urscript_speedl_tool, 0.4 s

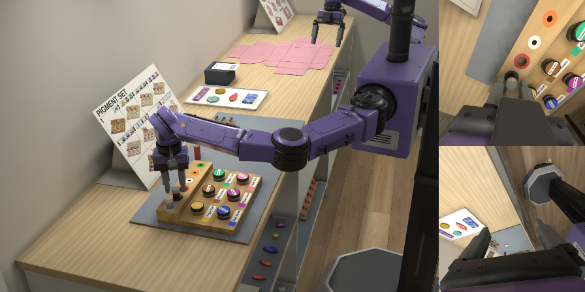R 388 649 1947, -21 92 -33, 84 0 -54, 94. L -176 793 1181, 1 100 3, 100 -1 0, 34. Base. Camera 885, -3 49 87, 100 6 0

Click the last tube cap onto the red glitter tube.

speedl(in_tool([0.000, 0.000, 0.000, 0.00, 0.00, 0.00]), a=5) # right
rq_move(0) # right
speedl(in_tool([0.126, 0.057, -0.096, 0.00, 0.00, 0.00]), a=5) # left
rq_move(163) # left
set_base([0.000, 0.000, 0.000])
